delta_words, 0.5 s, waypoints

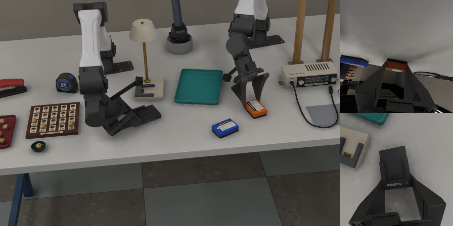R -162 1087 1465, 43 86 26, 49 2 -87, 65. L 216 1088 1520, 26 70 -66, 93 1 38, 48. Camera 1105, -3 59 80, 100 5 0

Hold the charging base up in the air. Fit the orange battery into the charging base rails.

R right 4 up 10 away 5 tipaway 2 cw 1 tipright 1 close 10 L left 3 up 14 away 5 cw 3 tipright 2 close 10
